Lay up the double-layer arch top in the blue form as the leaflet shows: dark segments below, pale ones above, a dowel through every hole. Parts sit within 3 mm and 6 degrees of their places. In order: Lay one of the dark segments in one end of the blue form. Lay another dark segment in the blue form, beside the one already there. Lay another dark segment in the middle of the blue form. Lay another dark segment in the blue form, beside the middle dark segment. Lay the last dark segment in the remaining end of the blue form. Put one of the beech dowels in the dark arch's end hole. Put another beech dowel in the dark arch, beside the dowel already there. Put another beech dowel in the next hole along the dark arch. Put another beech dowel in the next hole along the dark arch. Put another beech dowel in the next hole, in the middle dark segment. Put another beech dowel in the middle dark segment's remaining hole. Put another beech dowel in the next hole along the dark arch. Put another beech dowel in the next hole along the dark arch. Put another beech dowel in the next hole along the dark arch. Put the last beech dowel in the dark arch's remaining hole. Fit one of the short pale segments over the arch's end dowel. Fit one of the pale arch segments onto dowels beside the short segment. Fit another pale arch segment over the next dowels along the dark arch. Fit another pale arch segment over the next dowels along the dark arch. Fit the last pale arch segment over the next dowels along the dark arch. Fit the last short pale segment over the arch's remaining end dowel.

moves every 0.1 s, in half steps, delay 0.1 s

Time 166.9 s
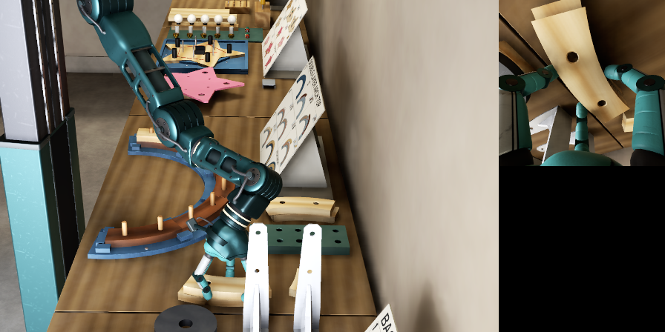C527 R493730556500600499590500543066t500459652i537521652m465520652e465663613

Rt500509498i487492497m511494498
hold
Rt500507499
hold
R500496500500498500500m508496498
R499476501500494500500m508496498
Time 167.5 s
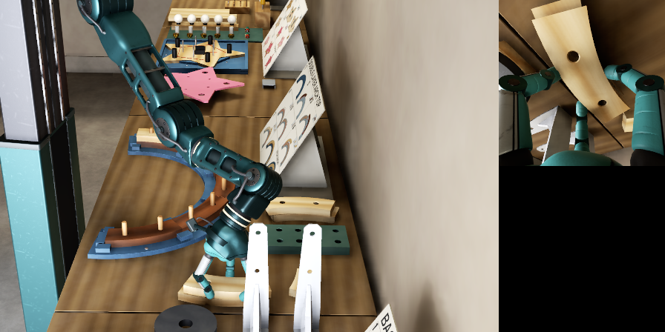C527 R493730556500600499590500543063t500461652i537521653m467519652e465663613

R499454507500488500500
R497440527500476500500m509497498
R492438550500468500500m509497498
R486448580501460501500m509497498
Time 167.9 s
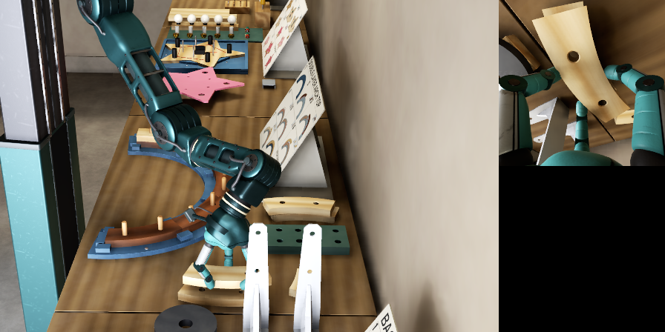C527 R492721560500600499585500553063t500462652i537521653m467519652e461670619

R482462604501454501500m509497498
R480478621501450501500m509497498
R479490628501448501500m509498498
R477498630501448501500m509498498
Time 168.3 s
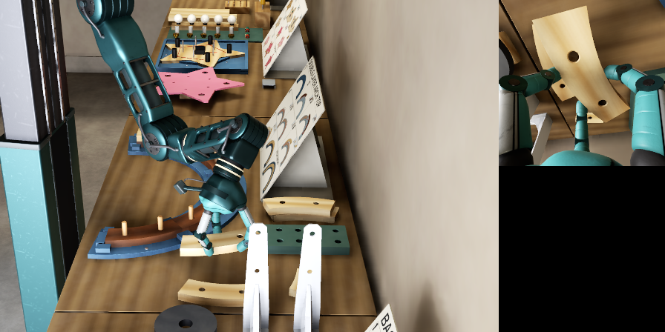C527 R488713584500600499559501581063t500462652i537522653m467519652e452683637

R477502630501448501500m509498498
R479502631501448501500m509498498
R479502631501446501500m510498498
R479502631501446499500m510499498
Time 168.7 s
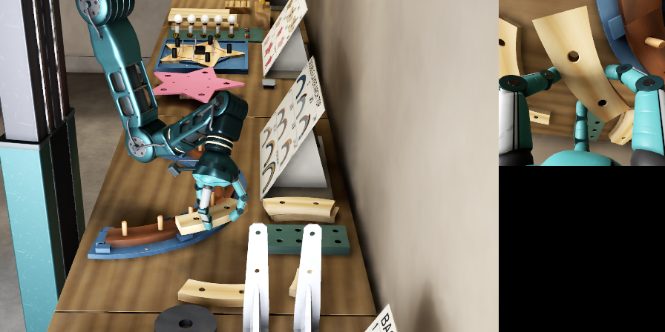C527 R484713608500600499531501595063t500462652i537522653m467519652e438691653

R477502630501448499500t500505499m509499498
R477502630501448499500m509499498
R477502630500446497500m509499498
R479502631498444496500m509499498
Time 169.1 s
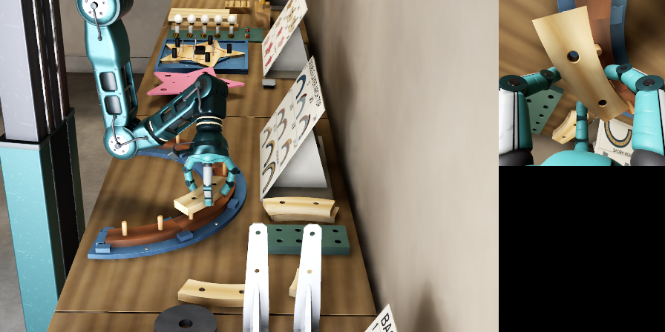C527 R480713634501600498493502600063t500461652i537522653m467519652e422693662

R479502631500442494500m509500498
R477502630500442494500m509500498
R477502630501442493500m509500498
R479502628503442491500m509500498
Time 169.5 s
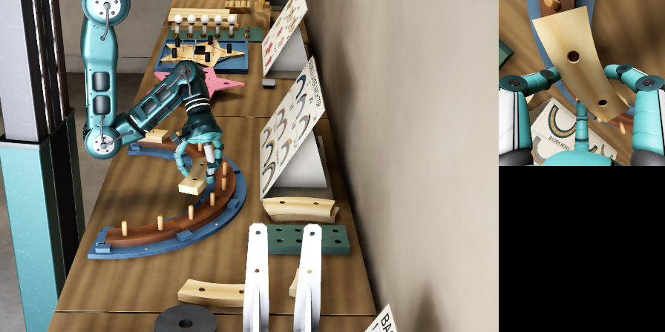C527 R475713664508600497450507587063t500461652i537522653m467519652e412693657

R480502629504440493500m509500498
R479500631505442494500m509500498
R480500632506444497500m509500498
R479502631503448500500m509501498
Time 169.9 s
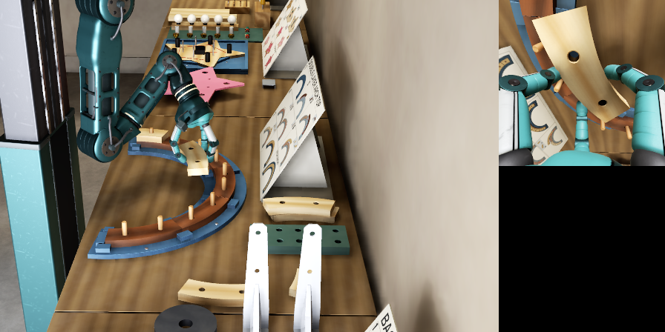C527 R471713687512599501423509564063t500461652i537522653m467519652e416693655

R480502632500450506500m509501498
R479502631499454510500m509501498
R480500629498456511500m509501498
R483502615495462511500m509501498
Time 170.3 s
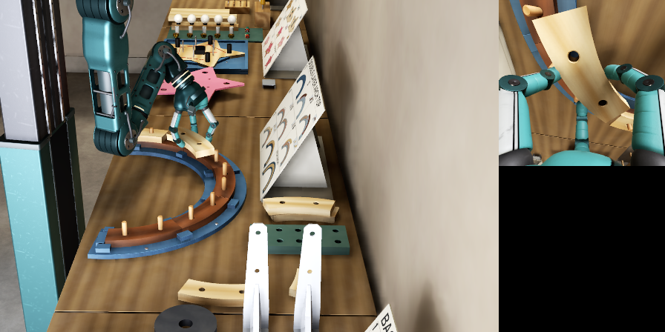C527 R467714713508600503406506534063t500461652i537522653m467519651e424693669

R486504599495470511500m509501498
R488514574496478510500m509501499
R493526546497484506500m509501499
R496524519500490503500m509501499
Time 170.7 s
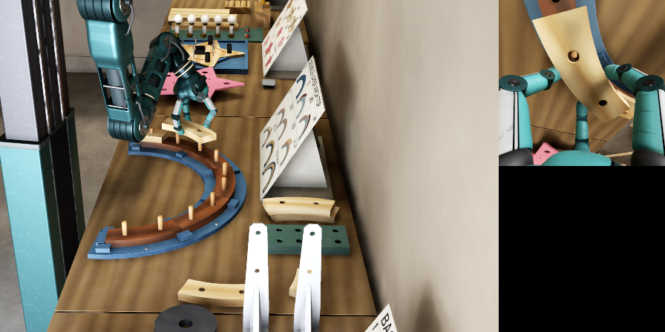C527 R464716732500600499401500514063t500461652i537521653m467519652e428691680

R499512504m509501498
R500502500m509501498
R500500500501500499500m509501498
Rm509501499
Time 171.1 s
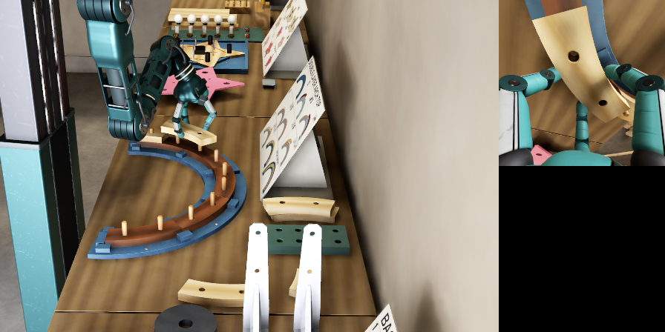C527 R464718733499600500401499512063t500461652i537522653m467519651e427691680

Rm509501499
R499500501m509501499
R500502503497500500500m509501498
R500506503i486492496m509501498
